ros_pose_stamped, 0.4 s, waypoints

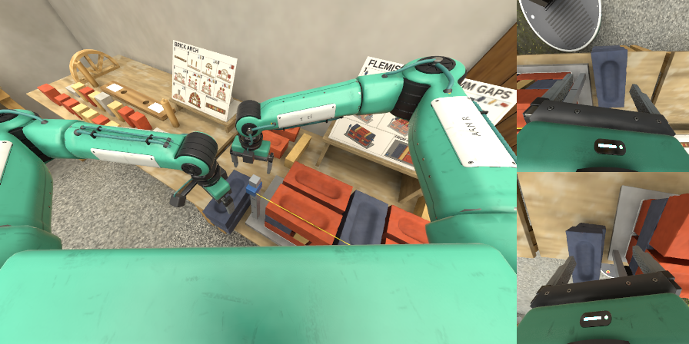R 485 16 236, -1 0 -100, -25 -97 0, 110. L 361 122 248, 0 -1 -100, 69 72 -1, 110. Base. Head -1 56. Camera 127 0 736, 56 -1 -83, -1 -100 0
right_pose: {position: {x: 0.4850, y: 0.0162, z: 0.2365}, orientation: {x: 0.992, y: -0.126, z: -0.003, w: 0.001}}
right_gripper: {position: 0.1100}
left_pose: {position: {x: 0.3609, y: 0.1223, z: 0.2479}, orientation: {x: 0.374, y: 0.927, z: -0.003, w: 0.001}}
left_gripper: {position: 0.1100}
base: {forward: 0.0000, left: 0.0000, turn_left: 0.000}
head: {pan: -0.014, tilt: 0.976}

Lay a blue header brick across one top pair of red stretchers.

right_pose: {position: {x: 0.4982, y: 0.0716, z: 0.1960}, orientation: {x: 0.969, y: -0.248, z: -0.001, w: 0.001}}
left_pose: {position: {x: 0.3589, y: 0.1471, z: 0.1956}, orientation: {x: 0.250, y: 0.968, z: 0.000, w: 0.002}}
base: {forward: 0.0001, left: 0.0000, turn_left: 0.000}
